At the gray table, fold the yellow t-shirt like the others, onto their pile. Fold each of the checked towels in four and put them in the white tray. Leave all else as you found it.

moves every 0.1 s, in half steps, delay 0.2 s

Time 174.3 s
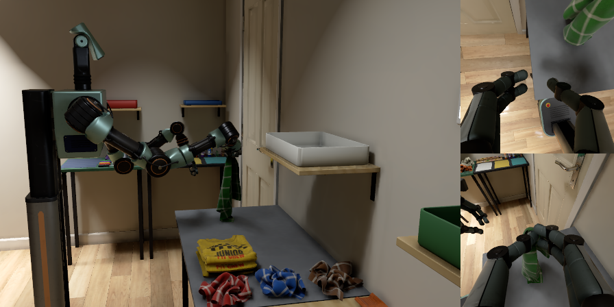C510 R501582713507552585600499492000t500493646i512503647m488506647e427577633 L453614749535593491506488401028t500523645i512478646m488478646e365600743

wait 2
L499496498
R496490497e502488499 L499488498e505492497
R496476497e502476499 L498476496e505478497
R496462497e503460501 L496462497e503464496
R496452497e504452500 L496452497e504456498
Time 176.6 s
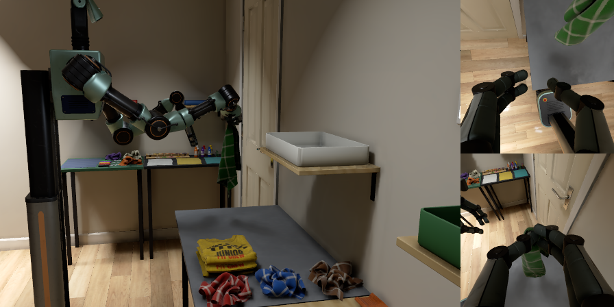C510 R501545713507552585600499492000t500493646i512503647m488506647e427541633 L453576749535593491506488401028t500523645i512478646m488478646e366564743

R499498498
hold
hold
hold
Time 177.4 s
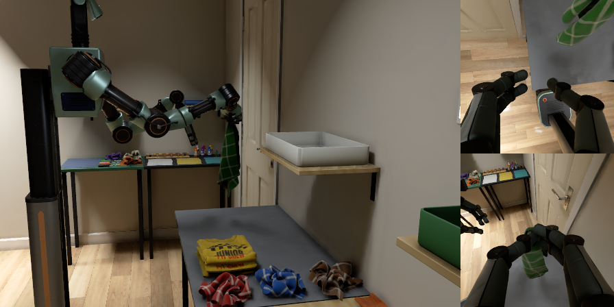C510 R501545713507552585600498492000t500493646i512503647m488506647e427539633 L453576749535593491506488401028t500523645i512478646m488478646e365562743

R497494470486488476500 L497504493498508496500
R496494473487488477500 L497502493499508494500
R496494473487486477500 L497504493499508494500
R498494472486486476500 L497504493497510495500
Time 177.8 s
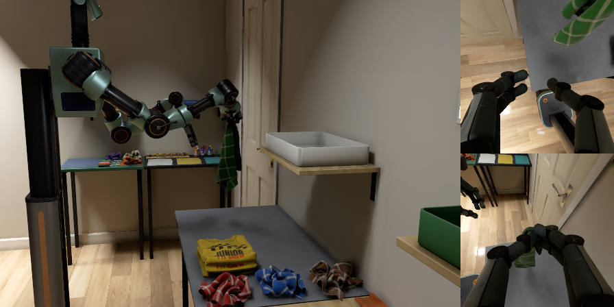C510 R501544707510559580598482502000t500493646i512503647m488506647e426540633 L453577748537592488500487401028t500523645i512478646m488478646e363562744

R498496472488486475500 L497504493497510495500
R496496473489486477500 L497504493497508495500
R496496473487486477500 L498504492497508495500
R498494472487486477500 L497504493499508494500
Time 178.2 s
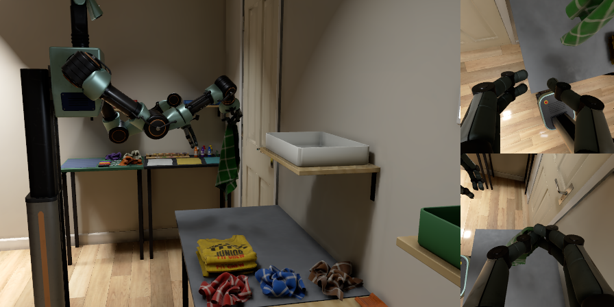C510 R500544702513564576593466514000t500493646i512503647m488506647e426541632 L453579746539591484493486401028t500523645i512478646m488478646e360562746

R498494472487486477500 L497504493499508494500
R498494472487486477500 L496504491499508494500
R495494471487486477500 L498504490497508495500
R495496471487484477500 L498504490498508492500
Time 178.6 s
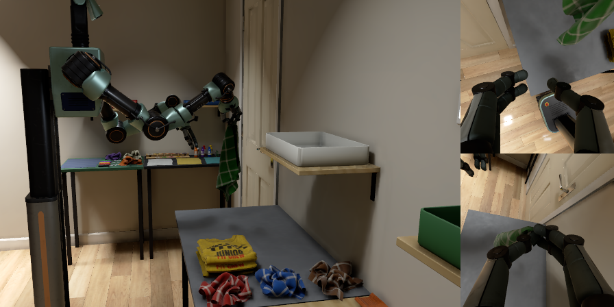C510 R500543697516569571584453526000t500494646i512503647m488506647e425542632 L452580745542589480486485402028t500523645i512478646m488478646e357562747

R496496473489484477500 L498504490498508492500
R498496472489484477500 L498504490498508492500
R498496472490484478500 L498504490499508494500
R497496470488482479500 L498506490499510494500
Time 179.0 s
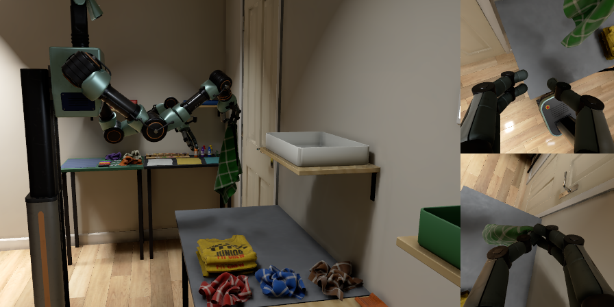C510 R500543691520572567572443540000t500494646i512503647m488506647e424543631 L452581743545586477480484403028t500523645i512478646m488478646e354563747

R497496470488484479500 L498506490498508492500
R498498472490484478500 L498506490498508492500
R496498473492482477500 L497506488498508492500
R496498473490480478500 L498504487500508491500
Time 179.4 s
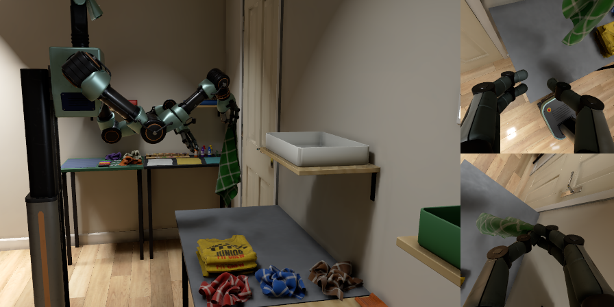C510 R500542686524574563557437552000t500494646i512503647m488506647e424544630 L452583742548584473473484405028t500523645i512478646m488478646e351563748

R496496473490480478500 L498506487500508491500
R496498473490480478500 L498506486500508491500
R496498473489480481500 L498506487500508491500
R497498475489480481500 L498504487499506489500
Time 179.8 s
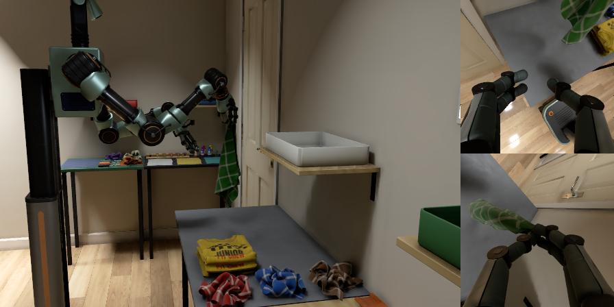C510 R500542681527574561539433564000t500494646i512503647m488506647e423546628 L452584740551581470467486407028t500523645i512478646m488478646e348563748

R496496478489480481500 L497504488498506492500
R496498478487480482500 L497504488498506492500
R497496479487482482500 L498504487500506491500
R497498479487482482500 L498504487500506491500
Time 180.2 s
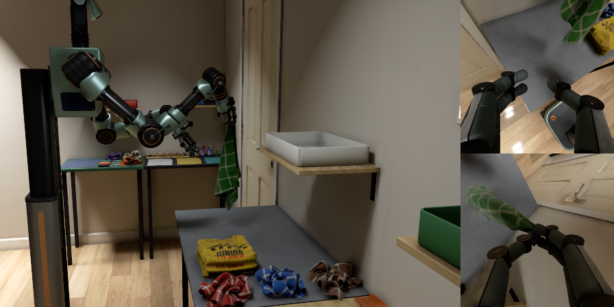C510 R499542676528576559520435574000t500494646i512503647m488506647e423548626 L452586737554577467462488409028t500523645i512478646m488478646e345563747

R495498480487480482500 L499504489500506491500
R497498479485480483500 L499504489498506492500
R498498481486480484500 L498504487498504492500
R497498484486480484500 L498504487498504492500
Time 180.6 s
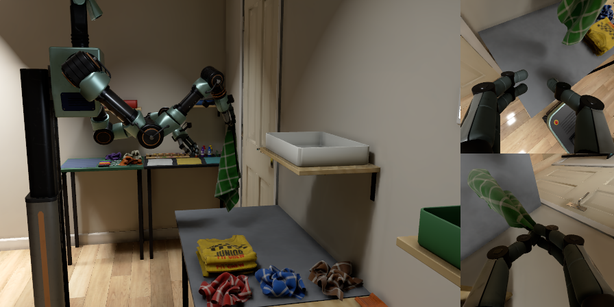C510 R499542672530578555501442581000t500494646i512503647m488506647e423549625 L452587735558573464457490410028t500523645i512478646m488478646e342564746

R497496484485480483500 L498504487501504493500
R497496484485480483500 L498502487501504493500
R497498484485478483500 L498502487500504491500
R497498484484480485500 L499504489500506491500
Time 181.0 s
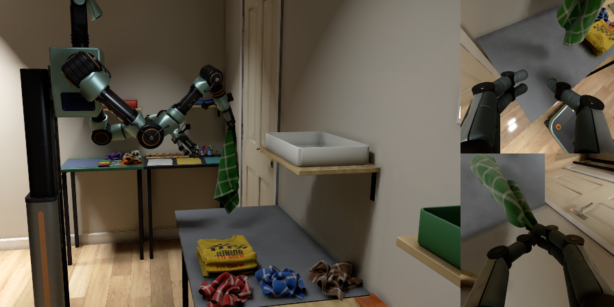C510 R499542669532580551482452586000t500494646i512503647m488506647e423549624 L453588733560570462454492412028t500523645i512478646m488478646e340565745

R495498485484480485500 L499504489498504492500
R496498486484480485500 L499502489498504492500
R496498486484480485500 L498504487500504491500
R496496486484480485500 L498504487501504493500
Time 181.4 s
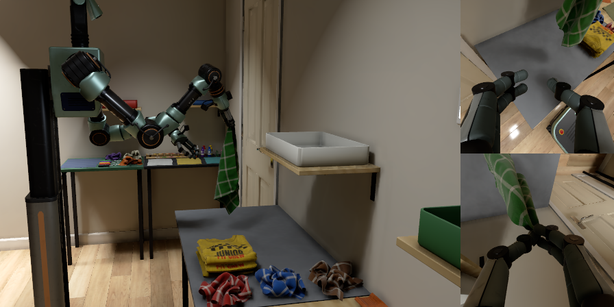C510 R498542666533582547465464587000t500494646i512503647m488506647e422549625 L453589731563566459451494413028t500523645i512478646m488478646e339565743

R496498486484478485500 L498502487501504493500
R497498488482478486500 L498500487500504491500
R498498487482478486500 L499502489498502492500
R497498488482478486500 L499504489498502492500
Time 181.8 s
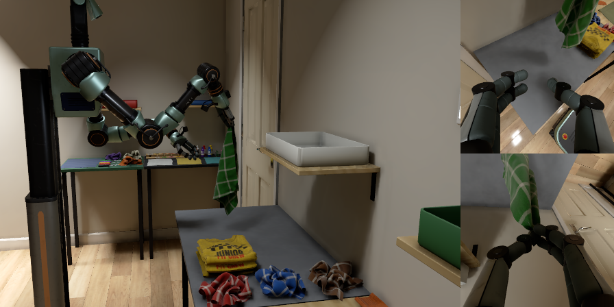C510 R498542663535583543449479583000t500494646i512503647m488506647e422549625 L453590729565563458448497415028t500523645i512478646m488478646e337566742

R497498488483480488500 L501502488500502491500
R496498491483480488500 L498502487500504491500
R496496491484482490500 L498502487501502493500
R497498493490488494500 L498502492500502496500
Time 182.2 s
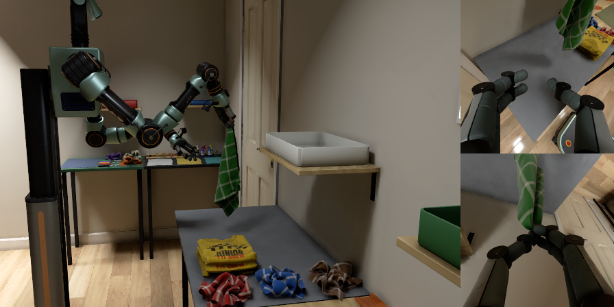C510 R498542661536585537435494576000t500494646i512503647m488506647e421548627 L453591727568558456446500416028t500523645i512478646m488478646e335566740

R497498495496496497500
hold
hold
hold
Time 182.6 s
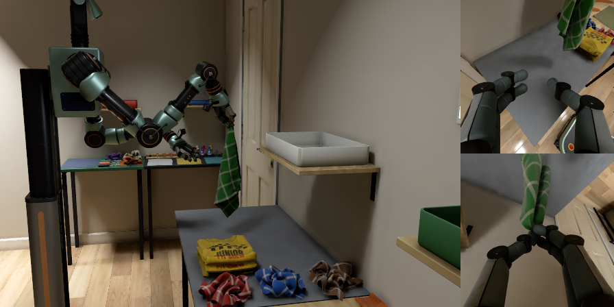C510 R498542660537586535430502571000t500494646i512503647m488506647e421548628 L453591725569556455445501417028t500523645i512478646m488478646e335567738

hold
hold
hold
hold
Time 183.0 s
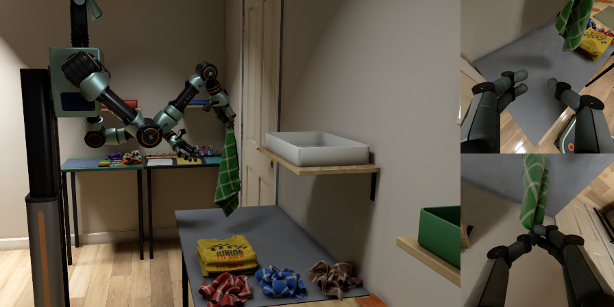C510 R498542660537586535430502571000t500494646i512503647m488506647e421548628 L453591726569556455445501417028t500523645i512478646m488478646e335567738

hold
hold
hold
hold
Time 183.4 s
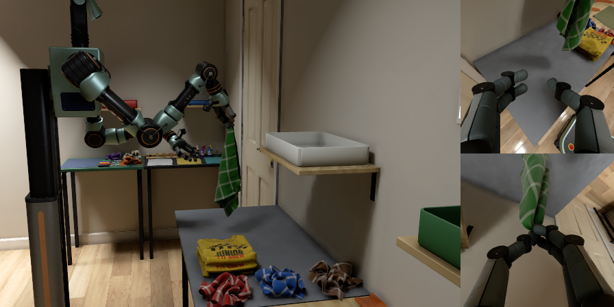C510 R498542660537586535430501571000t500494646i512503647m488506647e421548628 L453591726569556455445501416028t500523645i512478646m488478646e335567738

hold
hold
hold
hold
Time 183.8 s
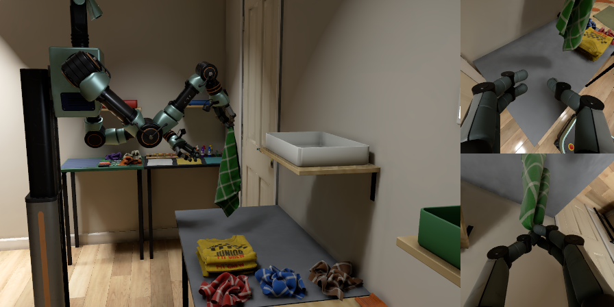C510 R498542660537586535430501571000t500494646i512503647m488506647e421548628 L453591726569556455445501416028t500523645i512478646m488478646e335567738

hold
hold
hold
hold
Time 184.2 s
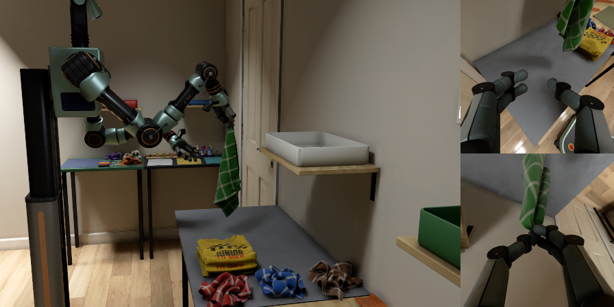C510 R498542660537586535430501571000t500494646i512503647m488506647e421548628 L453591726569556455445501416028t500523645i512478646m488478646e335567738

hold
hold
hold
hold
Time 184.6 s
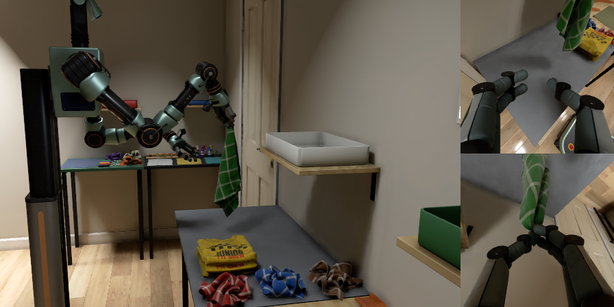C510 R498542660537586535430501571000t500494646i512503647m488506647e421548628 L453591726569556455445501416028t500523645i512478646m488478646e335567738

hold
hold
hold
hold
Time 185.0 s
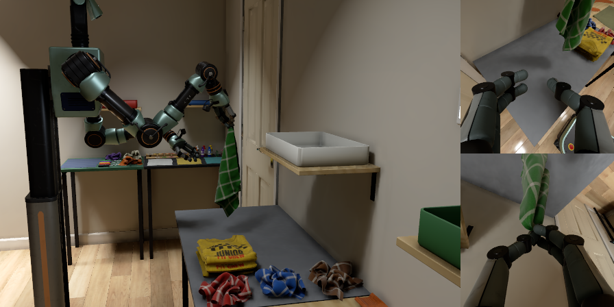C510 R498542660537586535430502571000t500494646i512503647m488506647e421548628 L453591726569556455445501416028t500523645i512478646m488478646e335567738

hold
hold
hold
hold
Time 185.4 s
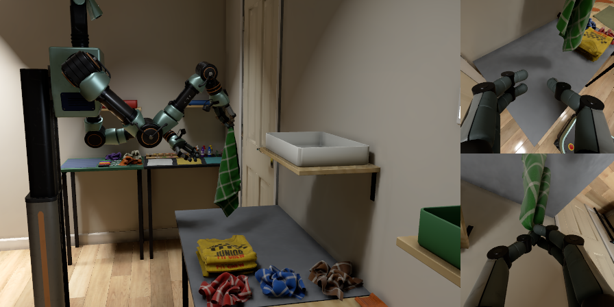C510 R498542660537586535430501571000t500494646i512503647m488506647e421548628 L453591726569556455445501416028t500523645i512478646m488478646e335567738

R496494506505502502500 L509510482498502496500t500503500i500497500m500497500
R493490514512504503500 L520524466496502495500t500508500i500491500m500492500
R492488517516504506500 L524530458495504494500
R492490515516504506500 L526530457495504494500
R494490516516504506500 L526530457495504494500
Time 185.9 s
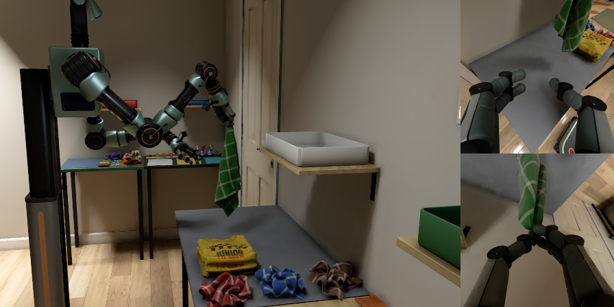C510 R497541663537585539431497573000t500494646i512503647m488506647e421548628 L456595722570554453444501417038t500528645i512473646m488473646e337568734

R492490517516504506500 L525530459495504494500
R492488517516504506500 L523530460495504494500
R492490517515504504500 L523528460497504493500
R492490517516504506500 L523530460497504493500
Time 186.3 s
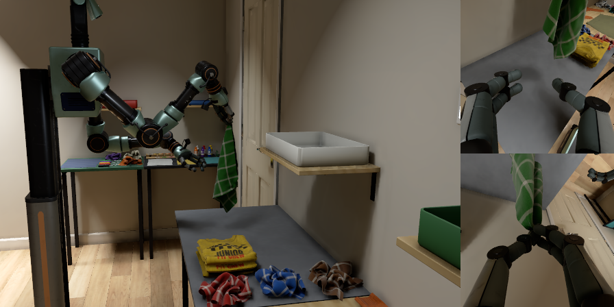C510 R496539667534581547434485574000t500494646i512503647m488506647e421548627 L462601713571549449441500419045t500531645i512469646m488470646e342571724

R491490518516504506500 L523528460495504494500
R492490517516506506500 L523528460495504494500
R492490517516506506500 L523530460495504494500
R492490517515504504500 L524530462495504494500
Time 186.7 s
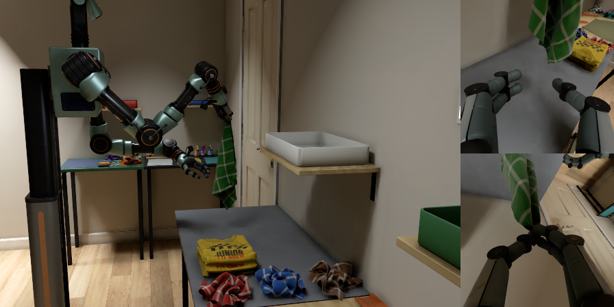C510 R495537671533577555437475574000t500494646i512503647m488506647e421549627 L467608704572543445439500421045t500531645i512469646m488470646e348572717

R492490517515504504500 L524530462495504494500
R492490519516504506500 L525530459494504492500
R492490517516504506500 L522528463495504494500
R494492512 L515518475
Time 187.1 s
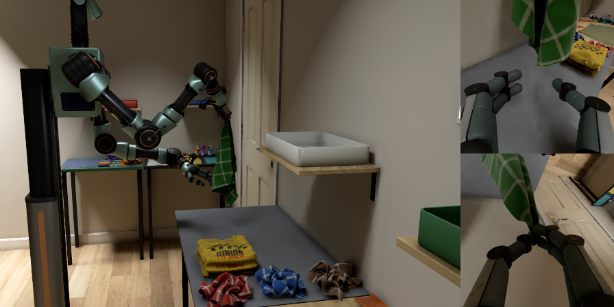C510 R494536675533572562441464573000t500494646i512503647m488506647e420550627 L472614696572537441437500423045t500531645i512469646m488470646e355571712

hold
L496498497500500500500
hold
hold
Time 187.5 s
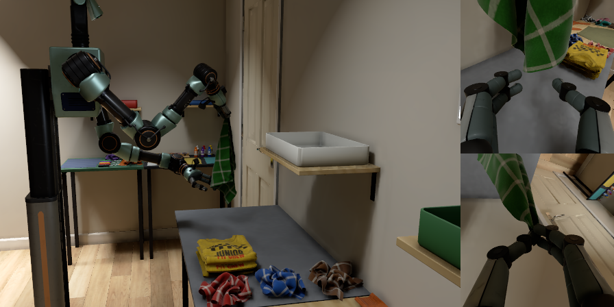C510 R494535677532569565443459571000t500494646i512503647m488506647e419550627 L475618692572535440436500423045t500531645i512469646m488470646e360571710

hold
hold
hold
hold
